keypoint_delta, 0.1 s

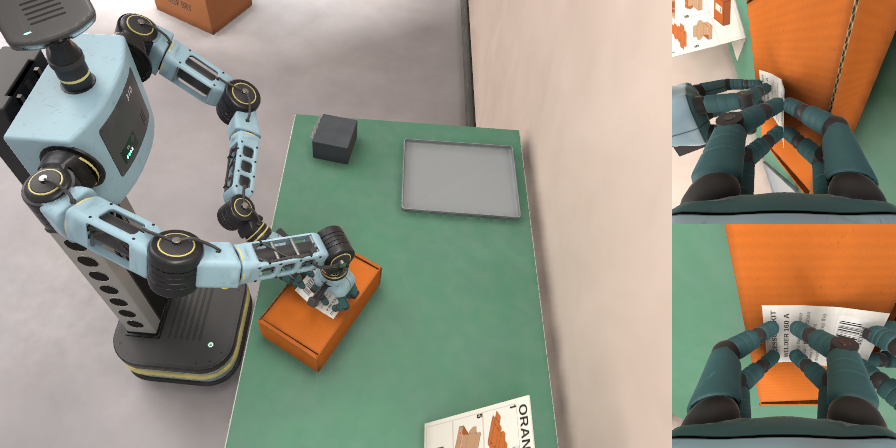R -7 1116 561, 1 100 0, -83 1 55, 10, tips 19 -13 130, 19 14 131, -19 14 131, -19 -13 131. L -81 1104 606, 68 59 -45, -49 81 32, 0, tips 19 5 129, 19 -6 129, -19 -6 131, -19 5 130. Base. Camera 1220, 0 82 57, 100 0 0

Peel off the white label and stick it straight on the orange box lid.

R500506500502500498494500503t499499500i500501501m500501500r500498501 L500500500500501500500501500t500494497i500514493m500522487r500483491 B500500500
